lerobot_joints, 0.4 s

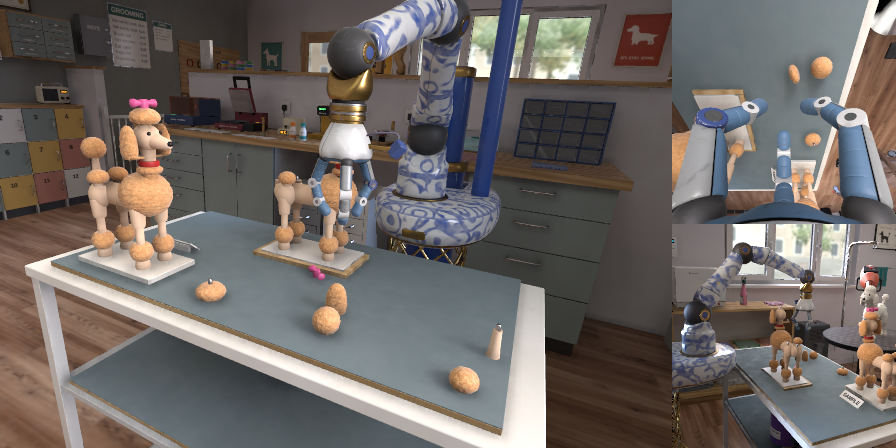R joints -21 36 -32 83 20 67 16, 581 -2 196, 0 0 -100, 86 -50 0, 44, tips 0 -30 147, 26 15 147, -26 15 146. Torso joints 511. Base. Camera 1176 278 385, -85 -42 -31, -45 89 5
{"j1.pos": -21.1, "j2.pos": 36.4, "j3.pos": -32.3, "j4.pos": 82.8, "j5.pos": 20.0, "j6.pos": 66.6, "j7.pos": 16.2, "grip.pos": 31, "thumb_x.pos": 0.0, "thumb_y.pos": -29.9, "thumb_z.pos": 146.5, "index_x.pos": 25.8, "index_y.pos": 15.1, "index_z.pos": 146.9, "middle_x.pos": -26.0, "middle_y.pos": 14.8, "middle_z.pos": 146.4, "t1.pos": 511.4, "forward.pos": 0.0, "left.pos": 0.0, "turn_left.pos": 0.0}

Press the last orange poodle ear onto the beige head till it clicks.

{"j1.pos": -19.8, "j2.pos": 46.3, "j3.pos": -30.3, "j4.pos": 82.0, "j5.pos": 25.5, "j6.pos": 58.5, "j7.pos": 23.6, "grip.pos": 31, "thumb_x.pos": 0.0, "thumb_y.pos": -29.5, "thumb_z.pos": 146.5, "index_x.pos": 26.0, "index_y.pos": 15.3, "index_z.pos": 147.0, "middle_x.pos": -26.3, "middle_y.pos": 14.8, "middle_z.pos": 146.4, "t1.pos": 511.5, "forward.pos": 0.0, "left.pos": 0.0, "turn_left.pos": 0.0}
